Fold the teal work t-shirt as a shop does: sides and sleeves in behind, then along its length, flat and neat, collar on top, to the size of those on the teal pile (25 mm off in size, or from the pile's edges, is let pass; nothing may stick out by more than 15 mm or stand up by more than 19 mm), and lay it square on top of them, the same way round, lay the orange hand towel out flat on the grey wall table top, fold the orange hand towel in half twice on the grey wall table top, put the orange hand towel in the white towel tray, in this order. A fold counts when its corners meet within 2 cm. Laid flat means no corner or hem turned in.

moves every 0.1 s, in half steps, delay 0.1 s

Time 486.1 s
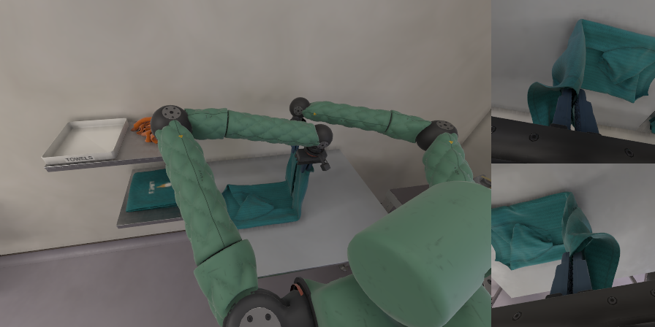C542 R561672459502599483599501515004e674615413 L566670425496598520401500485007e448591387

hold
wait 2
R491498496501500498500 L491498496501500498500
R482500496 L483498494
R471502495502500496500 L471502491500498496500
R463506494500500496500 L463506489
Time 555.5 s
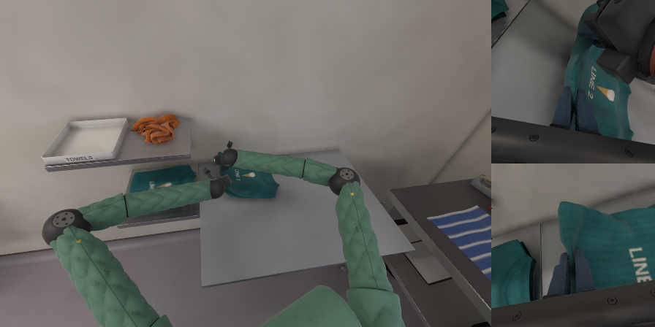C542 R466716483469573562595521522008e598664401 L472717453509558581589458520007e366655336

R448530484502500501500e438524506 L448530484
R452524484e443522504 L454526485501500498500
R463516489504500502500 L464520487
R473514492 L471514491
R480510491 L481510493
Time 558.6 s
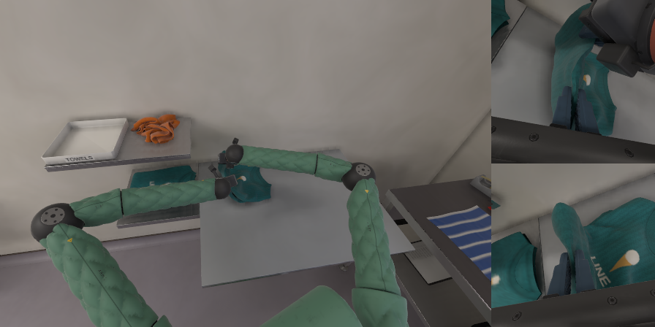C542 R480697469475577559597519517008e614651396 L484698439506561579594470516007e372638336

R546432473496500498500 L541432473498502508500e535452510
R542430471495500497500 L540430472498502508500
R536428471495502497500 L536428471498502508500
R526428468e510470487 L526428468498502508500
R517428464496502500500e504468486 L514428465499502506500
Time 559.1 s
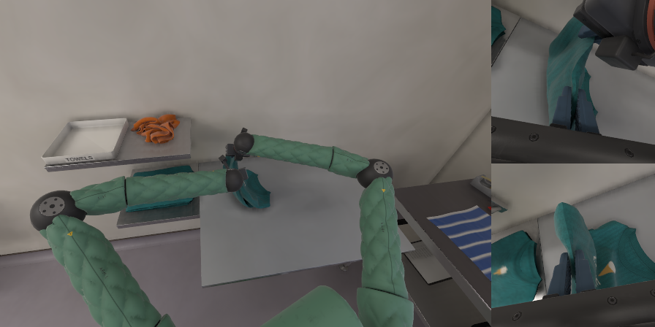C542 R489680462476579556597518515008e622642391 L493680432503562578596478515007e379625335

R508426460 L504426460498502504500
R498426457498502499500 L496426456498502504500e495472469
R490428455 L489428457e488474465
R486432456500502500500 L484430455501502503500e484482464
R480432457500504500500 L478434457501504503500e477492460
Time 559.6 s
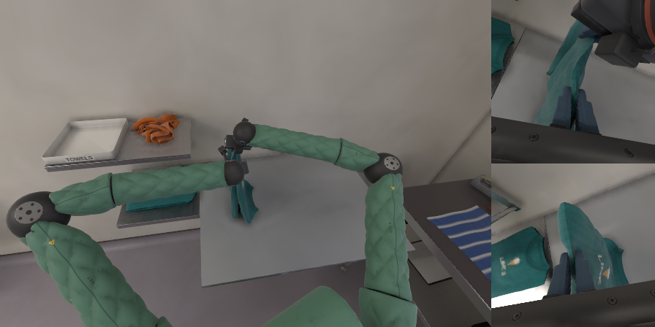C542 R488662451477580555597518514008e621631387 L491662421502563578597480513007e377617324

R474436457 L470436457
R461444462500502500500 L456446462498502504500
R447454466 L445454467
R438466473 L435466474
R429474477502502501500 L428476479e451532448
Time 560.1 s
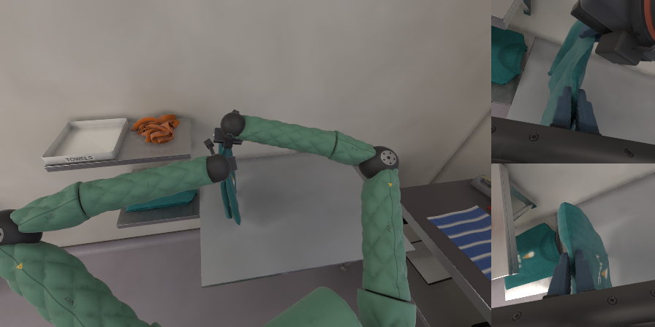C542 R476649442479581555598518512008e610623385 L478649412502563577598482512007e366619310

R424480482 L424484482
R431488483 L433488484
R455508488 L457508488
R488526497 L489528495
R531534504e522522510 L532536502e510502527
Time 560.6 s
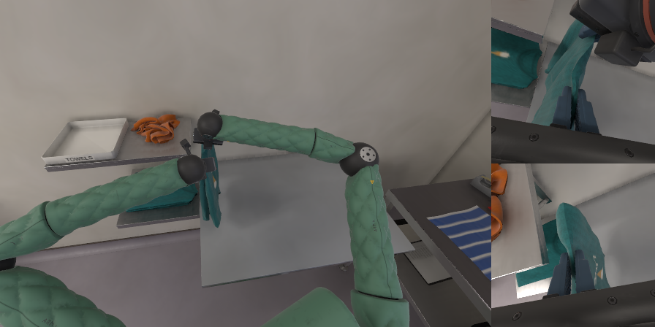C542 R461650439479580556598517511008e597622386 L464651409503563577598482511007e357627301

R565534507e549524508 L565530507e531480548
R579530506e561526507 L579528506e542474557
R577530505 L577528505e542478560
R571530505 L573530506e545482563
R570530507 L570530507e549484565
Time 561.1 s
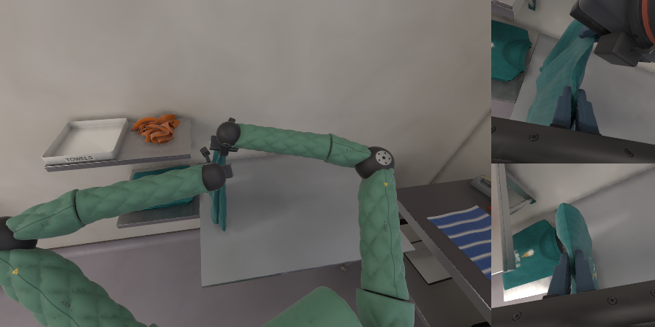C542 R479659441479580556598518511008e614626386 L482659411502563577598482512007e367620313

R572534507 L573534506e551484566
R573536506 L573536506e552488567
R571540505 L571540505e553492565
R568544506 L568542506e553498565
R564546506 L566546505e552502567
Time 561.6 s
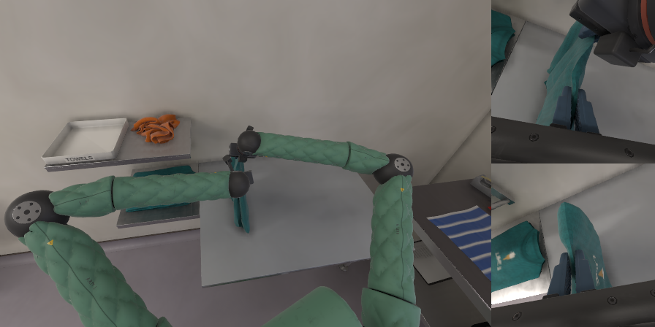C542 R497670444479580556598518511008e632633385 L500670413502563577598482512007e382615329

R564550506 L564548506e556504569
R564550506 L564550506e559508568
R565550504 L564550506e560512566
R563550503 L563550503e560514564
R560552504 L563548503e561516562
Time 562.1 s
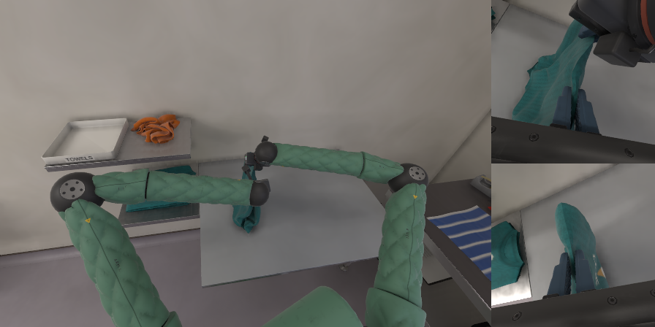C542 R514684446479580556598518511008e647642382 L516684415502563577598482512007e397615344

R559552506 L563552503e563522563
R559552506 L559552506e562524560
R557552505 L556552504
R556552504 L556550504
R556552504 L556552504
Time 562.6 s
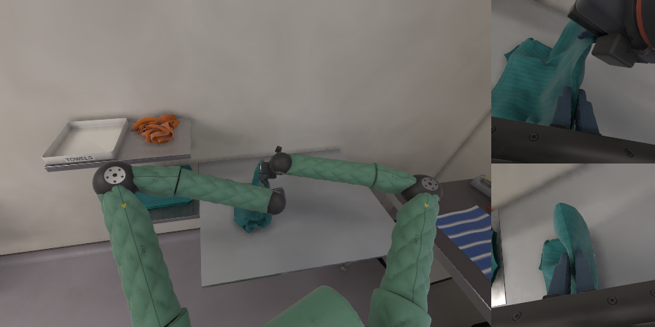C542 R530699448479580556598518511008e661652377 L532699417502563577598483512007e414620359

R556554504 L557554505
R554554503e539538483 L556554504
R554554503e537536482 L556552504
R554552503e537540482 L554550503
R556552504e538540480 L556552504
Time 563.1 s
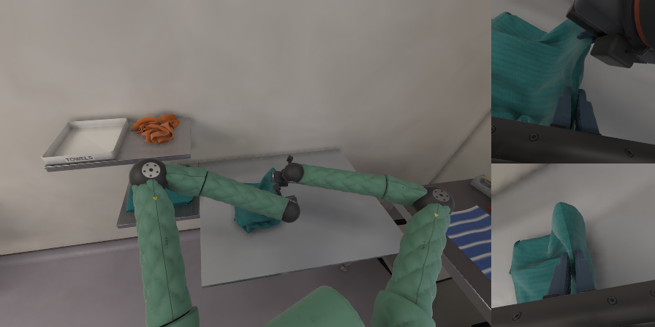C542 R545714449479580556598518511008e673661371 L548714419502563577598483512007e431628371

R555554506e536538480 L556552504
R558554508e538536476 L558554503
R559550506499500497500 L560550504
R558548503500500496500 L560550504501502498500
R551540504501500494500 L553540505502502496500e556542526
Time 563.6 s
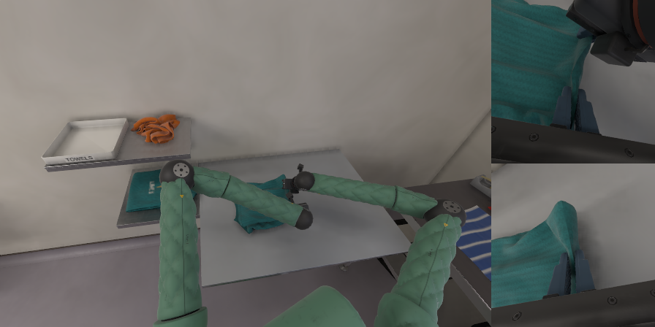C542 R561728451480581556598517511008e683669364 L564728421503563577598482511007e449637379

R541532502501500494500 L543532503502500496500e543534521
R530522501501500494500 L530520501502500496500e533530515
R522516500501500494500 L521516499500500496500e521528512
R511506501 L509504500
L503500499
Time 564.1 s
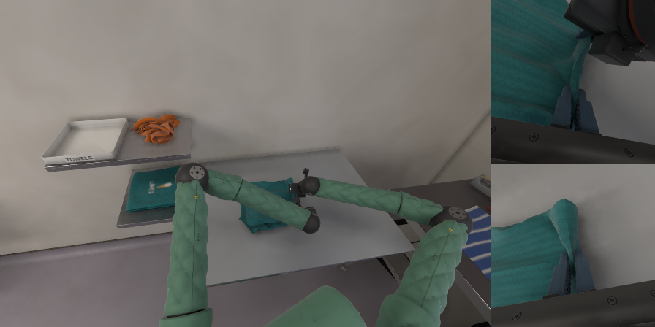C542 R568735452483581556599512512008e687672361 L572734422504563577597479512007e456642382

R499496497501500498500
hold
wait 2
R496496498 L497498496
R494496499 L495498497
hold
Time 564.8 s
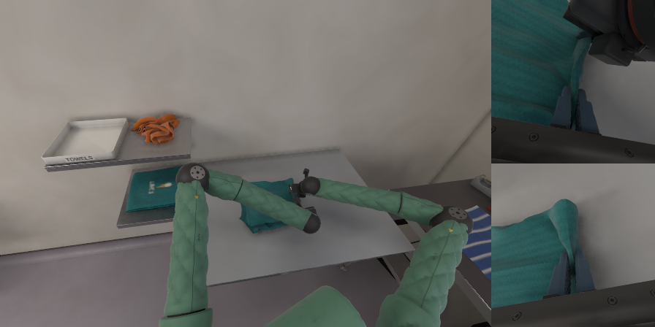C542 R568735452484581556599511512008e686671362 L572734421505563577597479511007e456642382

hold
R499498497
hold
R499496497500500500504
R499496497 L501496498
R501496498500500500510 L501496498500500500505
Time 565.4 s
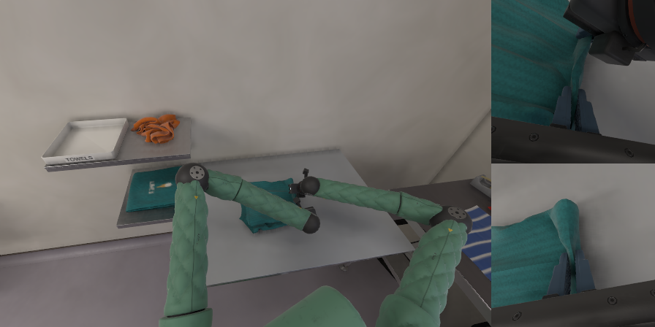C542 R568735452484581556599511512009e686672362 L571734422505563578597479511007e456642382

R503498499 L504498497
R504496500500500500497 L505498498500500500510
R505496498 L505496498
R505496498500500500507 L505496498501500498506
R505496498 L505496498
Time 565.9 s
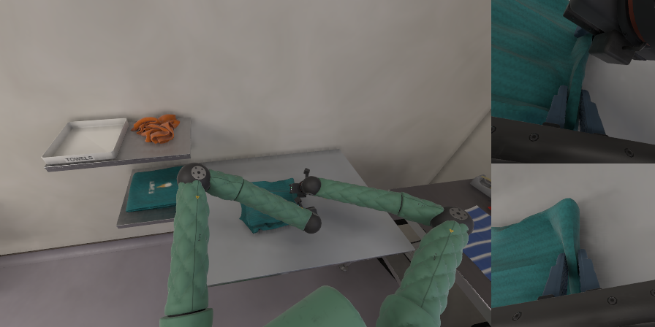C542 R570735452484581556599512512019e687672361 L573734422505563578597479511023e457643382

R503496499501500498507
R501498498 L501496498
R499498497 L501498498
hold
L498496499500500500503
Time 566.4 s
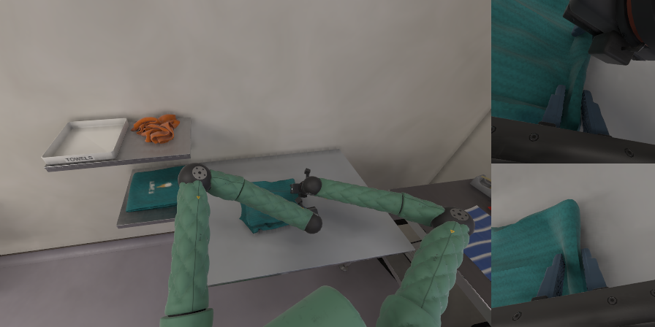C542 R570735452484581556599511512026e688672360 L574735422505563578597479511023e458643383

L498496499
hold
L499498497502500501497
hold
L499496497500500500503
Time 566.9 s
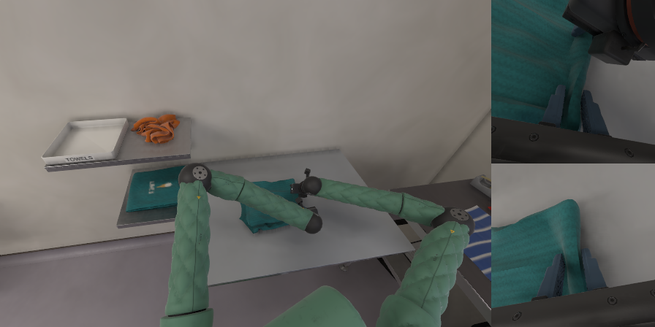C542 R570735452484581556599511512026e688672360 L574735422505563578597479511023e458643382

hold
hold
R505496498500500500503 L505496498
R515496501500500500506 L513496500500500500505
R526494501e510498489 L524494500
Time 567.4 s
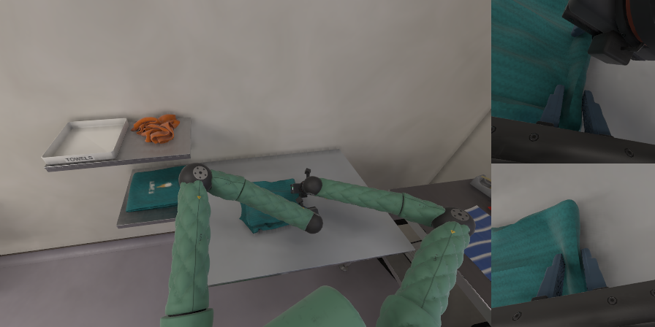C542 R572735453484581556599511512032e689672359 L575734422505563578597479511031e460643383

R532492502500500500503e510500487 L532492502500500500504
R539484503e518502480 L541486502
R541480502497500501500 L540478504498500499500
R534472503496500500500 L534472503496502498500
R524470500 L523470502496502498500
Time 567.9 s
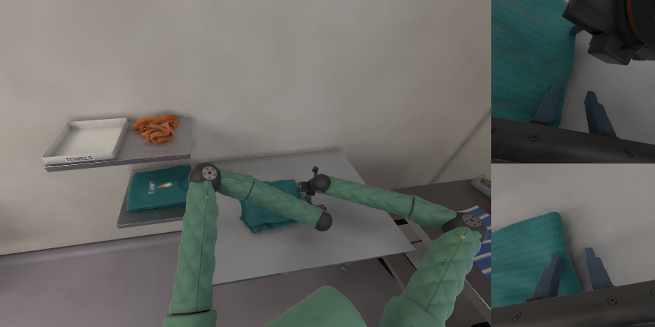C542 R582731454484582555599512512035e694671353 L585731423505564577597479511035e467643383

R513472500496500498500 L513472500
R507478499 L507480499498500499500
R503486499 L503486499
hold
L499496497
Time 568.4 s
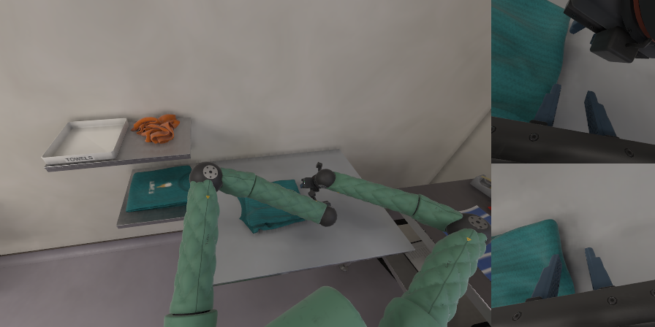C542 R584727454484583553599511511035e695670352 L587727423506565576597479511035e468641382

hold
hold
R499490497e495494506 L499488497e505498503
R499476497e495480506 L499474497e505484503
R497458496e495468506 L497460496e505472503
R497446496e495462506 L497450496e503466504
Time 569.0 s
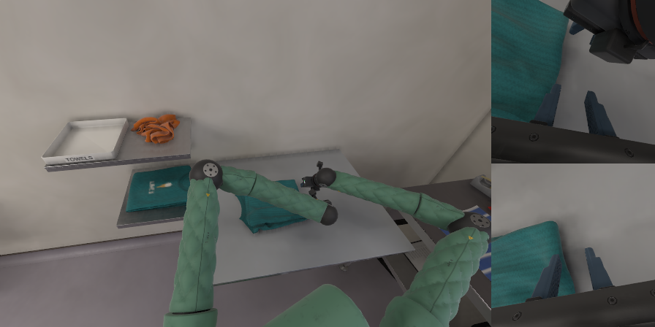C542 R584723454484583553599511511035e695665352 L587723423506565576597479511035e468636382

R496440498e495458506 L498442499e503462504
R498446499e495458506 L498444499e503462504
R499452497e495460506 L499452497e505466504
R499454497e496460505 L499454497e505466504
R499454497e495462506 L499454497e505468504
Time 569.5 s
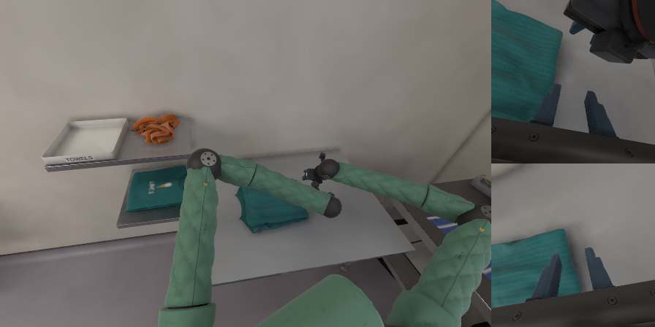C542 R584710454484583553599511511035e695653352 L588710423506565576597479511035e468624382

R498454499e495462506 L497454496e505468504
R497452496e495462506 L497454496e505468504
R497454496e495462506 L498454499e505468504
R499460497e495464506 L498458499e506472505
R498468499e494466508 L499468497e508476506
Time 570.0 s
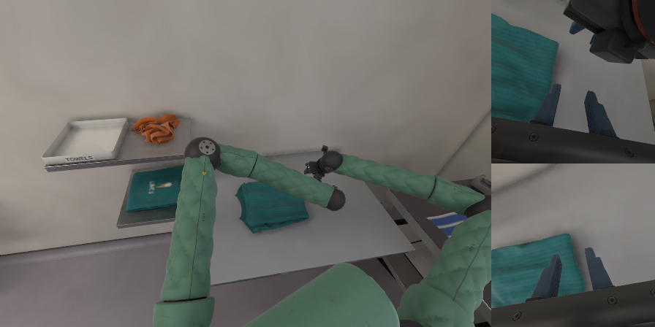C542 R584699454484583553599511511035e695642352 L587698423506565576597479511035e468613382

hold
L499494497
hold
R499492497
hold
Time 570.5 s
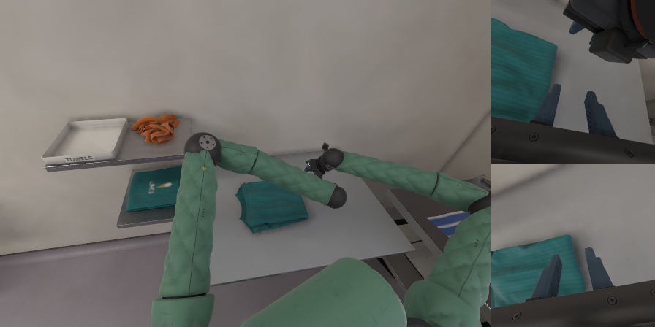C542 R584698454484583553599511511035e695640352 L588697423506565576597479511035e468611382

R497494496 L495496496
R485496499498500499500 L486496493497500501500
R471496500495500496503 L473498492496502500503
R451498501492500494500 L455498488494502499500
R435498502491500491504 L440500483490502498506
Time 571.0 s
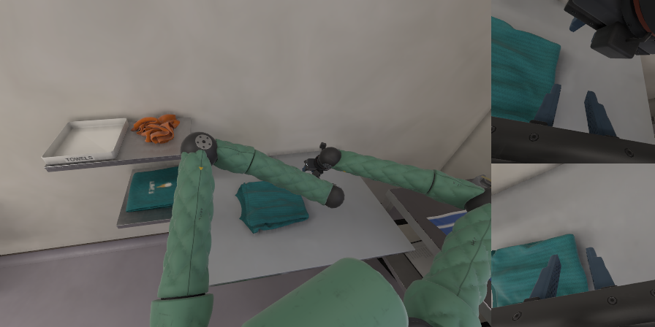C542 R579698454486585551599509511038e690638357 L582697422506567574597479511038e462610382

R421500503487500490500e424480572 L423500479487502498500
R409502501485500489503e410476579 L413504474486502498503
R402504502484500488500e400478581 L405506471486504498500
R402506500484500486503e394488578 L405508473485504499504
R403504499483500485500e390488574 L406508475483504499500
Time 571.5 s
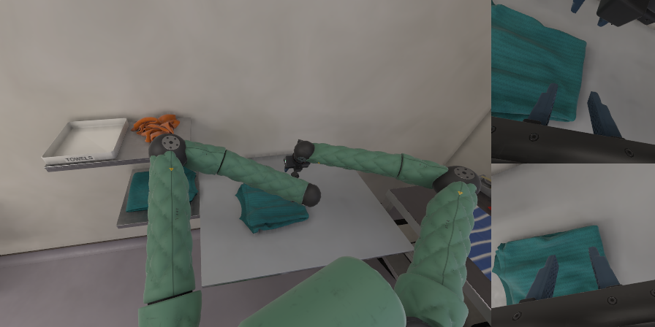C542 R556699456496592539599500511048e669632375 L560699416509576565597479511048e438610378

R400506497482500487503e385488570 L406510475483502499500
R402508498484500488500 L405512473484502497500
R401510495484500486503 L404512474484504497505
R401512495484500486500 L403516476486504498500e397522460
R401516493484502486500 L405520477488502497500e403522457
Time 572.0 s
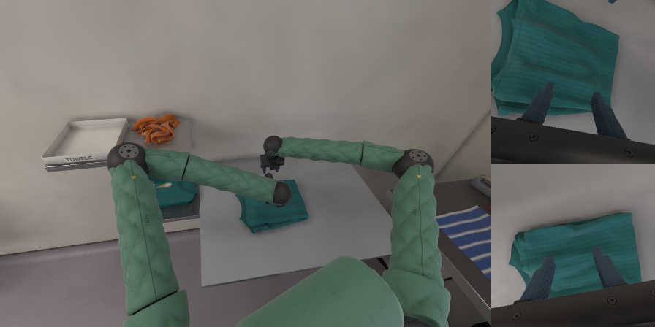C542 R530703456507597524599490511054e640628390 L535703411513584553597478511053e410613368

R404522492486504487500 L407522476491502496500e402530454
R406526493486504487504 L409528477489502495504e406536451
R406530493485502489500 L408532479488502497500
R409534492485502489500 L410534480490502498500
R422530492487502490500 L423532481491502496500
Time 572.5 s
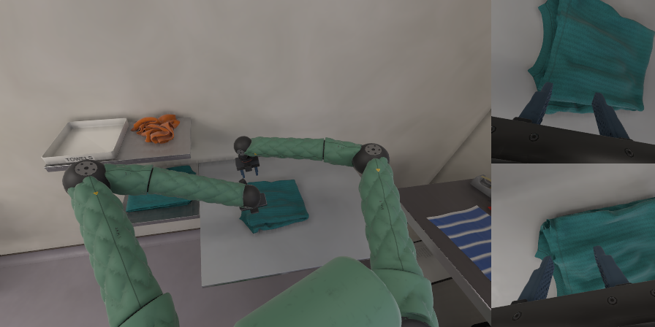C542 R505711454519598510597480511058e609632399 L510711405517588545596475511057e385620354

R437526492491502491500 L439528484493502497503
R457518493492502494500 L457522488494502499500
R469514494495500496503 L470516493496502500500
R484506497499500497500 L485506495
hold
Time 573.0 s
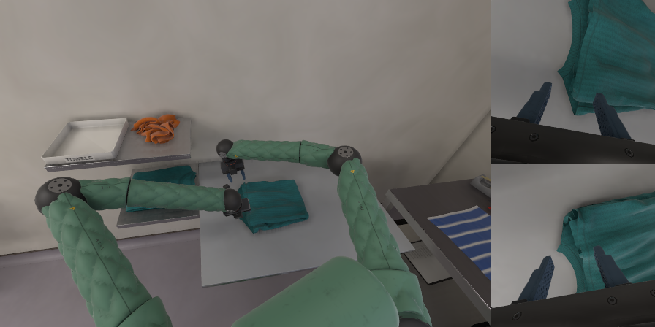C542 R493716453525597504596475511061e594637401 L499717403520589540596474511060e375626346

hold
hold
hold
hold
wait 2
R505496498 L505498498e506500507
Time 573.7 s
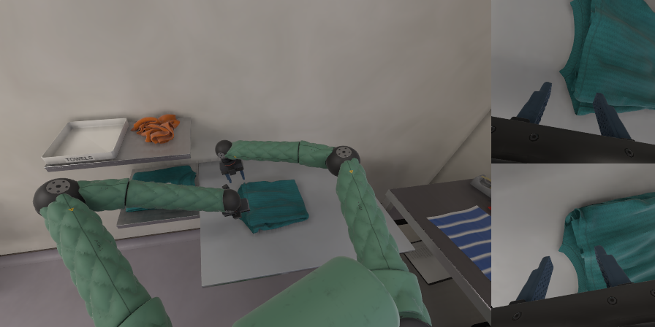C542 R493716453525597504596475511061e593637401 L499717403520589540596474511060e374626346

R508496497
L505496498
hold
hold
R501498498 L501500498498500499500
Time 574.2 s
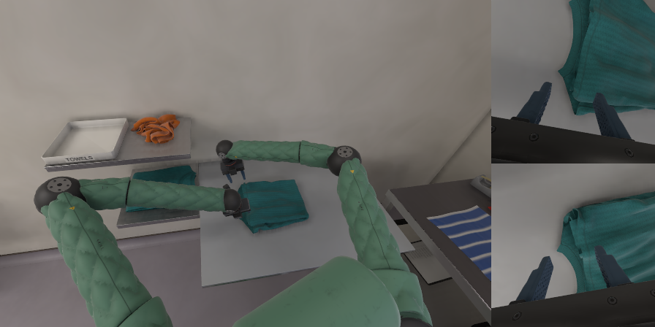C542 R494716453525597504596475511061e594636401 L499717403520589540596474511060e375625346

R502502496499500497500 L502504501497500496500
R504508497499500493496 L504508502497502492496
R504514497502500487500 L505514504493504486500
R503518495503500484493 L506520507491506482496
R503522493503500479500 L507524508488508479500
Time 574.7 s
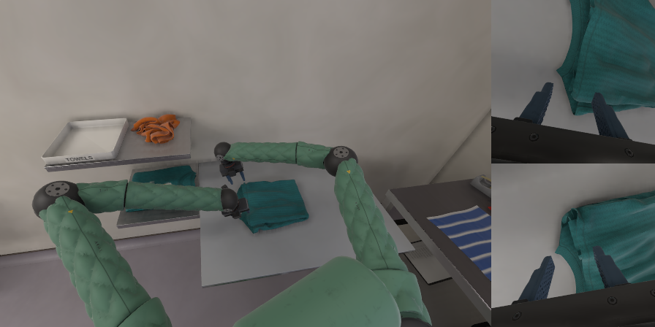C542 R494719453533594504594467511054e589637401 L500720404529589535593466510054e372630345

R507526494502500477497 L507526508485508475496
R507526494503500475500 L508526506484510473500
R509526495503500475497 L508526506485510471500
R509528495504500478500 L508528502488508474500
R510530498504500482500 L509530500490506480497e492546498
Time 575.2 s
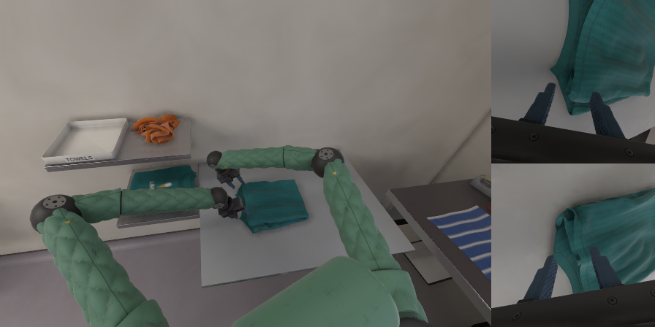C542 R495727452552585506585447510048e578639401 L501728406551583520584446509050e366641341

R518532500503500488500e470526499 L516530499
R522530500500500496500e484524501 L521528499497500496500
R524520500 L521520499
R518516500 L516514499
R509504500 L510504498
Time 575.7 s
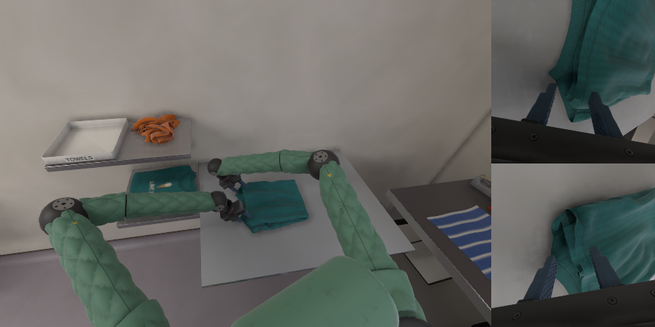C542 R499735453557582507582443509048e577642401 L505735407556581517581442510047e369645344

hold
hold
hold
hold
R507498499 L507498499
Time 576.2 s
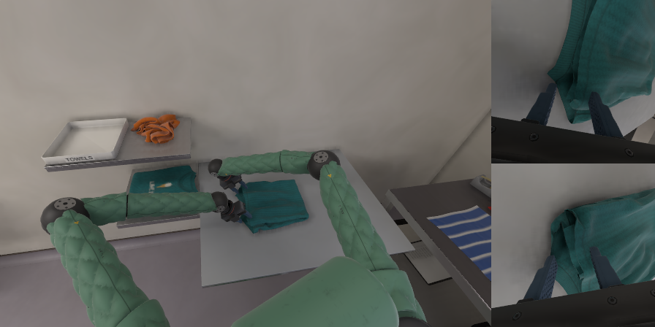C542 R500735453557582507582443509048e577642401 L505735407556581517581442510047e369645345

R510498498 L509498500
R513496500 L515498501
R518496500 L521496499
R524496500 L525496499
R526496501 L527498499
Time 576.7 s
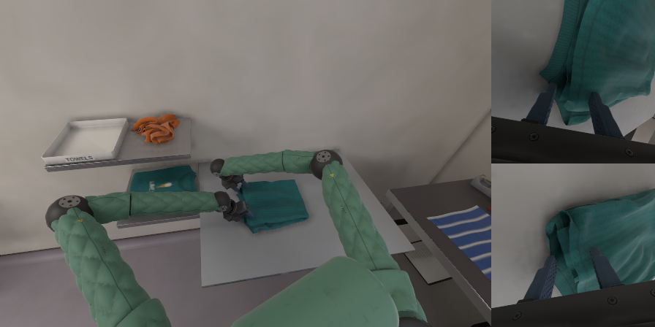C542 R503735453556582507582443509048e581641402 L509735407556581517581442510047e372645348

R522496501 L526498501
R520498500 L522498500
R516498499 L516496499500500500497
R512498499 L512498499500500500496
R507496499
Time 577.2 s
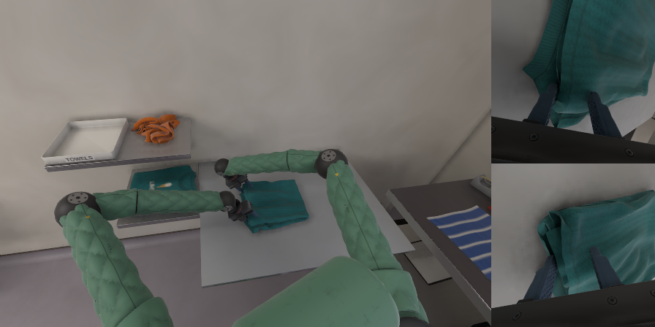C542 R507735454556582507582443509048e584641402 L513735408556581517581442510043e375646351

L505498498500500500503
L503496499
hold
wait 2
R499498497500500500492 L500498496502500501494
R497500496500500500486 L497500496502500501490
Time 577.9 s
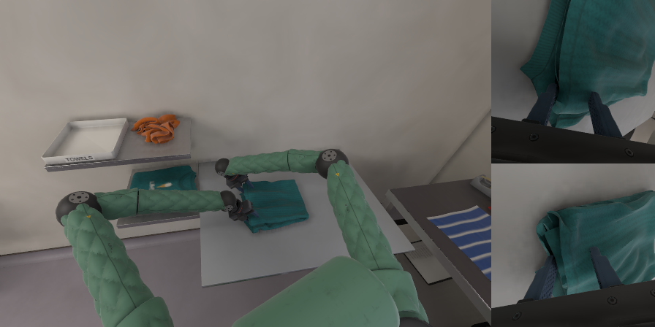C542 R508735454556582507582443509048e584641402 L514735408556581517581442510046e375646351

R497500496 L497502496500500500490
R496500498502500501488 L497502496500500500492
R496500498 L497502496
R497500496500500500494 L497502496500500500494
R499500497 L497502496
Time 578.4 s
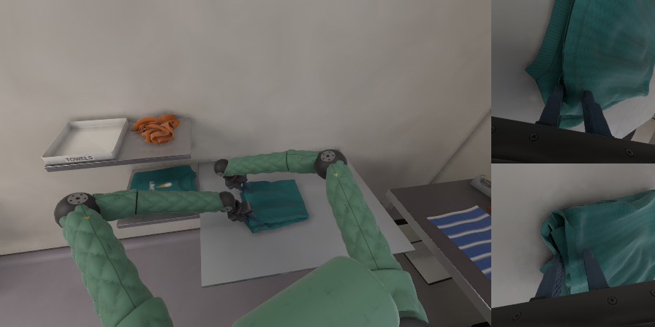C542 R506736453556582507582443509022e583641402 L512736408556581517581442509021e374647350

R498500499500500500494 L497500496500500500494
R498500499 L497500496
R497500496500500500494 L499502497500500500494
R497500496 L499502497
R496500498500500500496 L497502496499500502497
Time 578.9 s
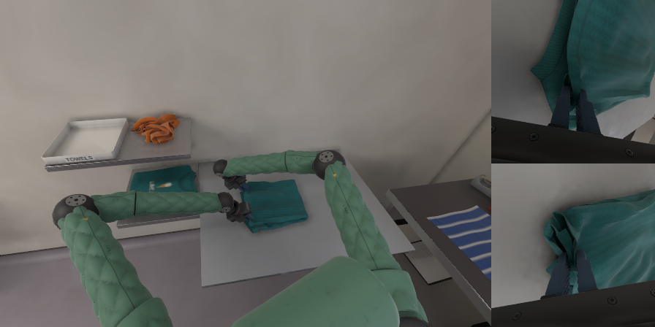C542 R505737453557582507582443509012e582642402 L511737407556581517581442509010e373647349

R496500498 L496502498
R497500496 L496502498
L499500497
hold
R501498498
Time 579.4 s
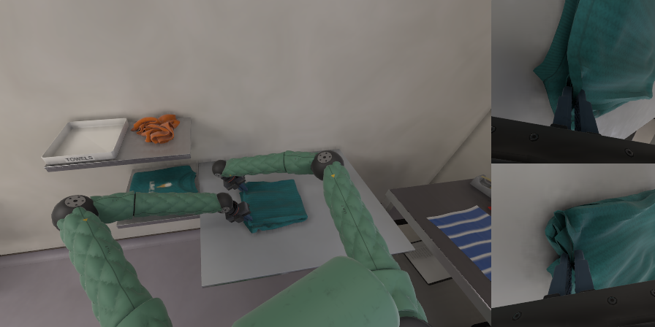C542 R504737453557582507581443509007e581642402 L510738407556581517581442510006e372648349

hold
hold
hold
hold
hold
hold
hold
hold
L504498497
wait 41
R504498497
hold
hold
hold
hold
hold
hold
hold
R503492499501500503500 L504494497
R505486498 L504488497501500503500e509492509
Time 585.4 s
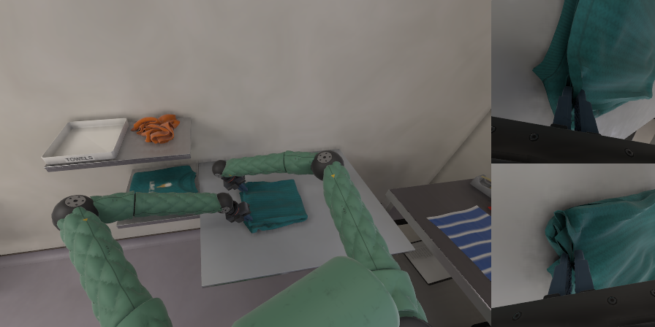C542 R504737453556582507582443509007e581642402 L510737407556581517581442510006e373647349

R507478499500500504500 L505480498500500504500
R507474499499500506500 L508474497499500506500
R509468500498500508500 L510468498499500506500
R509462500498500508500 L509460500501500507500
R508464497499500506500 L507464499499500506500
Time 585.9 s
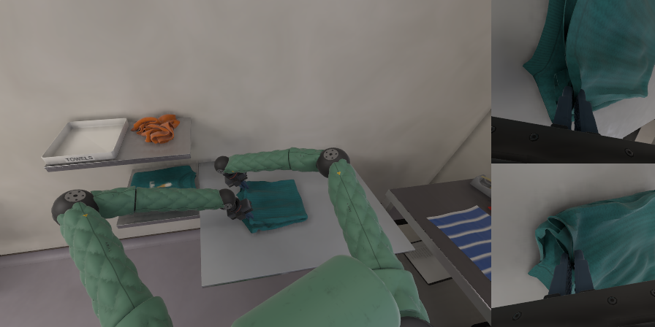C542 R506730453552585507585448510007e587638402 L512731408552584517584446510006e375641350

R508472497500500504500 L508470497499500506500
R507478499500500504500 L505476498
R504482500 L505482498500502504500
R503488499499502502500
hold
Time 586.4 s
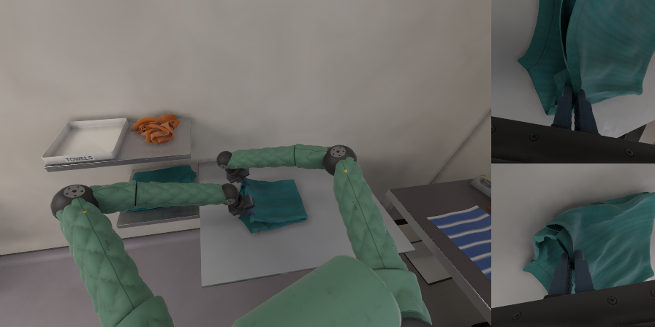C542 R507725454549587506586450510007e590636401 L512726407548586516586450509006e376637351

hold
hold
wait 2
R505488498501498503500 L505488498501498503500e510494507
R510476498500498504500 L510476498e514486509
R518464500499500506500 L516464499502498505500
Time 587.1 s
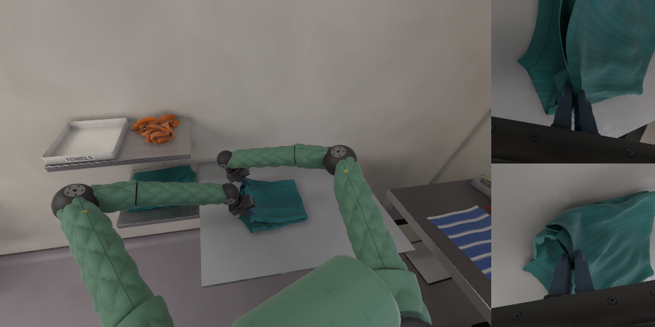C542 R507724454548587506587451510007e592635401 L513725408548586517586450510006e377635352

R522454501499502506500 L521454499506498507500
R526446501498500508500 L525446499506498510500
R531434504498500510500 L531438499506496512500e536458522
R538432505499500511500 L536434499506496512500e543450522
R540436504499500511500 L540436499507496512500e549448523
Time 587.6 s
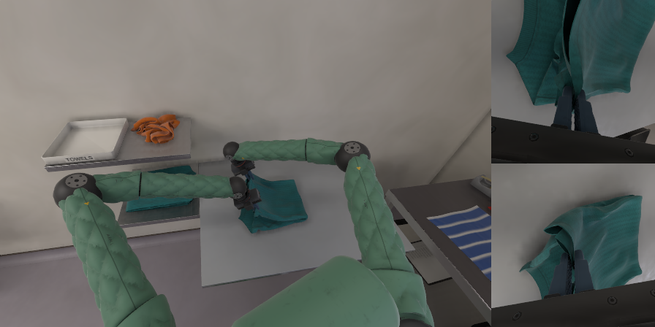C542 R513711455542591505590458510007e604628399 L519712408541589522590457510006e385623355

R543436503499500511500 L541436502507496512500e553448523
R543438503498500510500 L543438503506496512500
R545438503497500512500 L545438503503498512500
R547442504498502513500 L547444504503498512500
R553444505499500511500 L550444506501498512500
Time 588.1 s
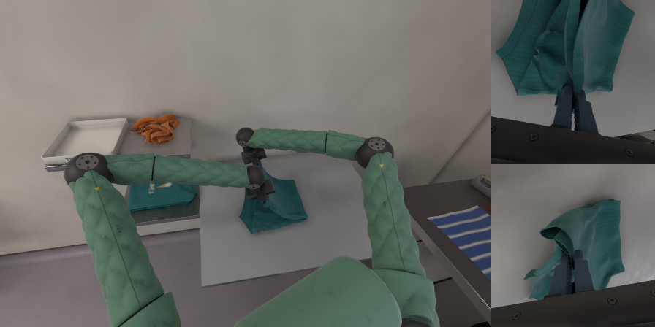C542 R524696456533594504594467511007e619622395 L529696409530592527593466511006e399609360

R554444503499500511500 L553444505499500511500e566464524
R556448504498500510500e547490485 L554448503499500511500e569466524
R557450505498500510500 L558448503499500511500e572468525
R558452503499500511500 L560452504499500511500e572476525
R556454502499500511500 L557454505500500509500e571480523
